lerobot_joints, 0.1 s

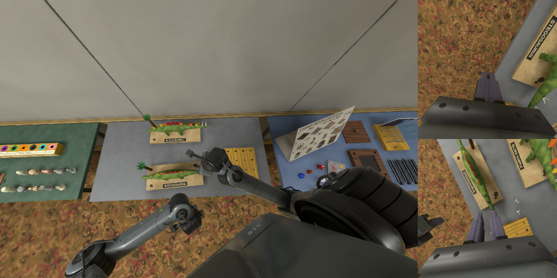R joints -13 9 -34 131 20 -99 150, 325 -67 320, 21 21 -95, 70 -71 0, 18. L joints 38 25 -97 115 -83 -55 72, 161 83 179, 0 0 -100, 96 -30 0, 3. Torso joints 708. Base. Camera 206 -31 996, 30 -20 -93, -56 -83 0
{"right_j1.pos": -13.0, "right_j2.pos": 8.6, "right_j3.pos": -33.6, "right_j4.pos": 130.7, "right_j5.pos": 20.3, "right_j6.pos": -98.7, "right_j7.pos": 150.2, "right_grip.pos": 20, "left_j1.pos": 38.1, "left_j2.pos": 25.3, "left_j3.pos": -97.3, "left_j4.pos": 115.2, "left_j5.pos": -82.9, "left_j6.pos": -55.1, "left_j7.pos": 72.2, "left_grip.pos": 4, "t1.pos": 707.8, "forward.pos": 0.0, "left.pos": 0.0, "turn_left.pos": 0.0}

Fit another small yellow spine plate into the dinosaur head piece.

{"right_j1.pos": -13.1, "right_j2.pos": 8.6, "right_j3.pos": -33.4, "right_j4.pos": 130.8, "right_j5.pos": 20.3, "right_j6.pos": -98.7, "right_j7.pos": 150.1, "right_grip.pos": 20, "left_j1.pos": 38.0, "left_j2.pos": 25.2, "left_j3.pos": -97.4, "left_j4.pos": 115.1, "left_j5.pos": -82.9, "left_j6.pos": -55.1, "left_j7.pos": 72.3, "left_grip.pos": 0, "t1.pos": 707.8, "forward.pos": -2.8, "left.pos": 27.8, "turn_left.pos": 0.9}
